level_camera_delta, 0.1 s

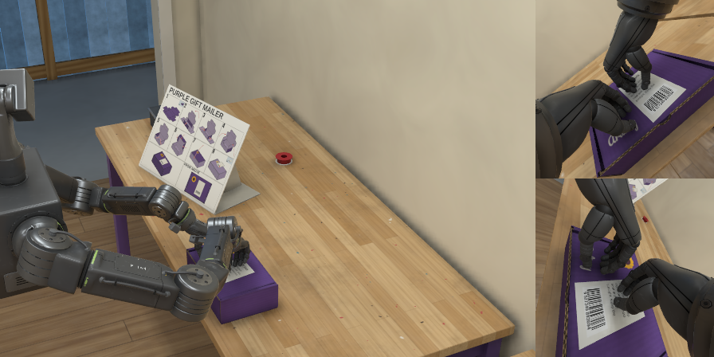R -99 1251 1709, 0 100 0, 25 0 97, 10, tips 14 27 104, 18 49 105, 4 51 105, -10 52 102, -23 54 92. L -155 1250 1738, 8 98 -19, -96 3 -27, 13, tips 12 -26 105, 18 -52 105, 3 -52 105, -10 -52 102, -23 -55 92. Base. Camera 2118, 0 50 87, 100 0 0

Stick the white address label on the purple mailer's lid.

R524490502500500500502t499502500i500503500m500503501r500500500l500501500 L500501501499500501502t499501500m500495503r499496501l500500500 B500500500
